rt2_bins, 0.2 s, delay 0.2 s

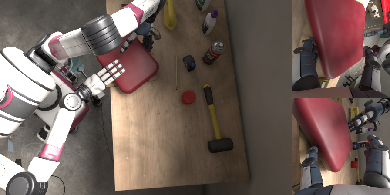R 377 345 102, 5 90 -44, 31 40 86, 126, tips 0 -75 145, 23 74 147, 0 74 147, -23 74 147. L 374 500 87, 9 -65 -76, -30 -74 60, 126, tips 0 75 145, 23 -74 147, 0 -74 147, -23 -74 146. Camera 654 243 1009, -10 12 -99, 76 65 0

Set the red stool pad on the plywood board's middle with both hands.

0 127 121 143 128 128 128 24 128 123 127 128 128 128 128 128 128 128 128 128 132 136 148 129 127 128 20 128 125 128 128 128 128 128 127 127 128 127 128
